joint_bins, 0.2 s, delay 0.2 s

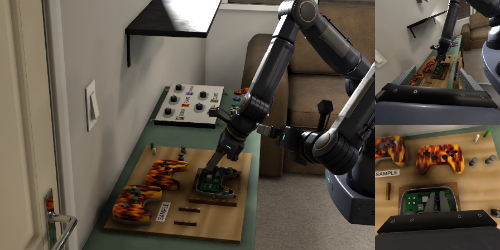R joints -32 56 2 99 99 -34 101, 522 46 891, 52 0 -85, -1 -100 0, 11. L joints 74 7 16 107 47 97 21, 323 346 1132, 44 -86 -26, -86 -31 -40, 110. Torso joints 539. Base. Camera 358 1631 1700, 13 -91 -39, -99 -15 1

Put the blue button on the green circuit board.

128 128 128 128 128 128 128 1 128 128 128 128 128 128 128 255 128 128 128 128
